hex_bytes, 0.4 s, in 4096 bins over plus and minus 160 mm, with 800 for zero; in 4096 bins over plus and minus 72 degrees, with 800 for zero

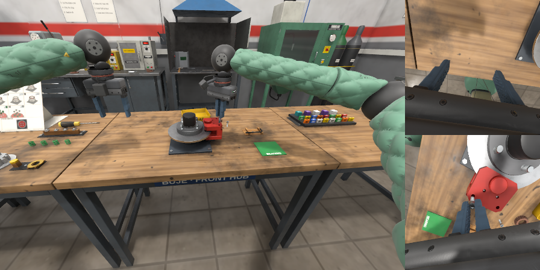R 75 254 578, 0 100 0, -71 0 70, 10. L -319 218 502, 0 100 0, 100 0 4, 80. Base. Head -6 31. Camera 410, 0 53 85, 100 0 0

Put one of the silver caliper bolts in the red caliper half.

7F8809851800800800FFF80080080080080080044C800800800800800
